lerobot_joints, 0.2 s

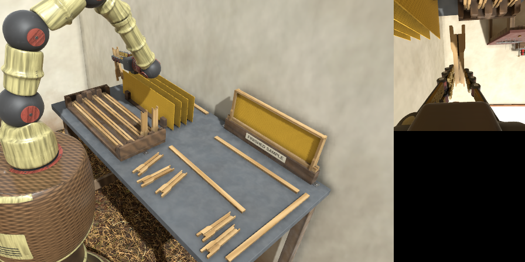R joints 30 17 39 93 92 76 32, 657 -53 270, 62 77 -19, -78 63 0, 26. Torso joints 268. Base. Camera -699 -638 895, 81 11 -58, 19 -98 8
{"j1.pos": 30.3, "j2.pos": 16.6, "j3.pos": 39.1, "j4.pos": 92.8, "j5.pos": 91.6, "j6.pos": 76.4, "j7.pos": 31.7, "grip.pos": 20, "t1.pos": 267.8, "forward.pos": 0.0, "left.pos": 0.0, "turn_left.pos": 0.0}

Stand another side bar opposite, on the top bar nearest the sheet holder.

{"j1.pos": 24.8, "j2.pos": 21.0, "j3.pos": 42.9, "j4.pos": 91.2, "j5.pos": 101.1, "j6.pos": 80.8, "j7.pos": 24.2, "grip.pos": 11, "t1.pos": 267.8, "forward.pos": 0.0, "left.pos": 0.0, "turn_left.pos": 0.0}
